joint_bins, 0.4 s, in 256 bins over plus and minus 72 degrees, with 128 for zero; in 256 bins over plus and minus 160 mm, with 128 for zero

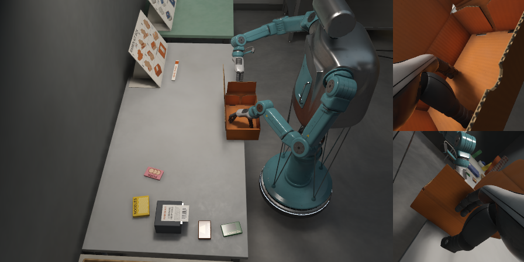R joints 37 50 -44 97 101 -64 -66, 417 -189 117, 1 21 -98, 4 98 21, 59, tips 16 10 124, 21 84 125, 4 84 125. L joints 22 20 -55 105 5 -66 34, 404 33 15, 3 0 -100, -89 45 -2, 96, tips 15 12 123, 21 -106 124, 4 -107 125. Torso joints 367. Base. Camera 575 1351 1485, 4 -65 -76, -100 -3 -2

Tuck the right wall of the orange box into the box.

138 119 115 132 103 123 151 159 128 128 128 128 128 128 129 128 128 128 128 128 128 128 128 128 234 128 128 128 128 128 128 128 129 128 128 128 128 128
